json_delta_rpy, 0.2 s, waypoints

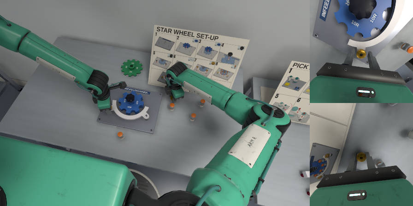R 596 -195 12, 0 -1 -100, -84 -55 0, 28. L 455 92 50, 0 0 -100, -92 -39 0, 42. Base. Camera 116 -201 825, 46 10 -88, 22 -98 1

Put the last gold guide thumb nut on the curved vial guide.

{"right": {"position": {"x": -0.1, "y": 0.1, "z": 18.7}, "rotation": {"roll": 0.0, "pitch": 0.0, "yaw": 0.2}, "grip": 0.00}, "left": {"position": {"x": 0.5, "y": -0.1, "z": 22.0}}, "base": {"forward": 0.1, "left": 0.0, "turn_left": 0.0}}
